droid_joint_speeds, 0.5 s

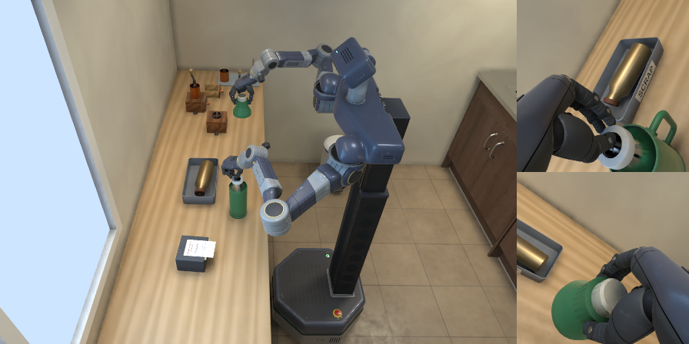R joints 89 101 -72 112 88 -70 33, 439 -349 363, 0 0 -100, 100 -8 0, 50, tips 15 15 124, 24 80 126, 6 80 126, -10 43 56, -22 42 51. L joints 33 78 -92 107 52 -58 43, 467 -6 215, 5 -6 -100, -77 63 -7, 4, tips 15 -37 124, 24 -56 126, 6 -56 126, -10 -41 61, -22 -40 55. Torso joints 683. Base. Camera 416 1204 1346, -3 -74 -67, -100 1 3

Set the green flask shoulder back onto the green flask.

[-0.38, -0.09, -0.01, -0.10, 0.31, -0.06, -0.71, 0.63, 0.000, 0.000, 0.000, 0.000, 0.000, 0.000, 0.000, 0.000, 0.000, 0.000, 0.000, 0.000, 0.000, 0.000, 0.000, -0.02, 0.00, 0.01, 0.01, -0.05, -0.06, 0.09, 0.83, -0.001, 0.022, 0.002, 0.002, -0.021, 0.002, 0.000, -0.019, 0.002, 0.000, 0.000, 0.000, 0.000, 0.000, 0.000, 0.001, 0.000, 0.000, 0.000]
